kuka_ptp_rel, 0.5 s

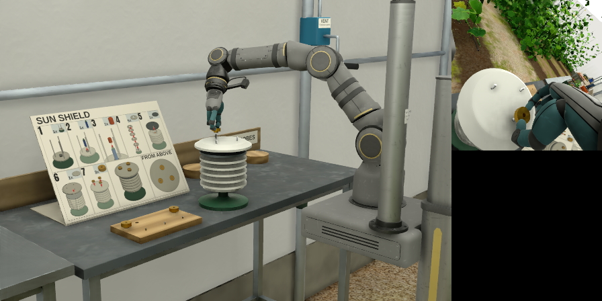R joints -1 34 21 64 25 90 -100, 467 205 1046, 0 0 -100, -47 88 0, 11, tips 14 22 91, 15 54 92, 5 38 53. Torso joints 516. Base. Camera -687 1350 1355, 68 -70 -22, -72 -70 0

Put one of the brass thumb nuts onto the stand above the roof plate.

PTP_REL {A1 0.04, A2 0.26, A3 -0.02, A4 1.14, A5 -0.08, A6 -1.19, A7 -0.66}
GRIP(0.0)
